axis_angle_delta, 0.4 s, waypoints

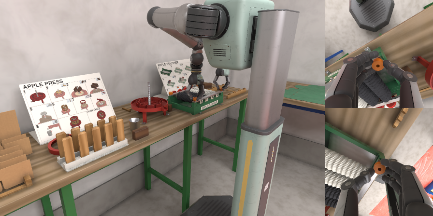R 332 -400 115, 0 0 -100, -83 -55 0, 23, tips 0 -19 145, 23 13 146, 0 22 147, -23 13 145. L 328 -90 111, 0 1 -100, 56 83 1, 22, tips 0 19 144, 23 -10 144, 0 -21 147, -23 -15 145. Base. Camera -423 929 499, 67 -66 -34, -70 -71 -1

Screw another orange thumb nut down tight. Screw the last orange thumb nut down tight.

right position: 0.2 0.1 0.0; rotation: -0.01 0.00 -1.00 52.9; gripper: 0.8; thumb: 0.0 0.6 -0.2; index: 0.0 0.0 -0.1; middle: 0.0 -0.8 -0.3; ring: 0.0 0.2 0.0
left position: 0.3 0.0 0.0; rotation: 0.00 0.01 -1.00 52.2; gripper: 0.7; thumb: 0.0 -1.2 -0.5; index: 0.0 -0.2 0.0; middle: 0.0 1.0 -0.3; ring: 0.0 0.2 -0.1
base: 0.0 0.0 0.0
